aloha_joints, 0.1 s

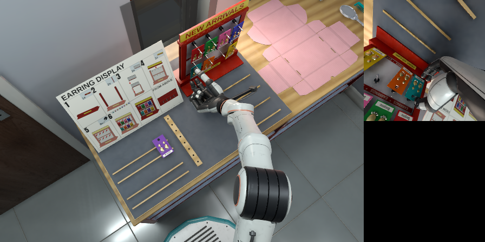R joints 42 45 95 85 41 44, 749 -388 113, 100 4 2, 2 3 -100, 71, tips 22 20 177, 34 112 178, 9 112 178, -14 57 94, -30 56 85. Torso joints 573. Base. Camera 309 -17 1096, 30 -20 -93, -56 -83 0
[0.727, 0.783, 1.656, 1.486, 0.715, 0.766, 0.52, 0.022, 0.020, 0.177, 0.034, 0.112, 0.178, 0.009, 0.112, 0.178, -0.014, 0.057, 0.094, -0.030, 0.056, 0.085, 0.573, 0.000, 0.000, 0.000]

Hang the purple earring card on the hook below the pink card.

[0.746, 0.758, 1.704, 1.495, 0.734, 0.724, 0.52, 0.022, 0.020, 0.177, 0.034, 0.112, 0.178, 0.009, 0.113, 0.178, -0.014, 0.057, 0.093, -0.030, 0.056, 0.084, 0.573, 0.000, 0.000, 0.000]
